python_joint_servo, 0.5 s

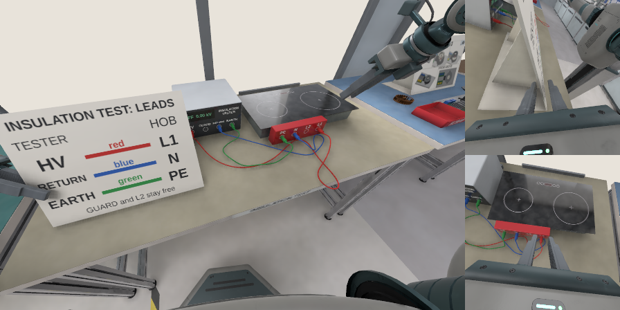R joints 89 73 -55 111 -92 93 26, 589 -443 218, 51 11 -85, 21 -98 0, 30. L joints 86 93 -88 99 -32 91 -56, 388 447 95, -13 -84 -53, -85 -18 50, 30. Torso joints 578. Base. Camera 133 -8 453, 68 -7 -73, -10 -99 0
right.servo_j([1.552, 1.266, -0.962, 1.944, -1.606, 1.631, 0.446])
right.gripper.move(0.030)
left.servo_j([1.505, 1.619, -1.531, 1.736, -0.563, 1.590, -0.983])
left.gripper.move(0.030)
torso.move(0.578)
base.move(0.000, 0.000, 0.000)

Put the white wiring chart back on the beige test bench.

left.servo_j([1.536, 1.585, -1.463, 1.539, -0.560, 1.787, -0.989])
left.gripper.move(0.047)
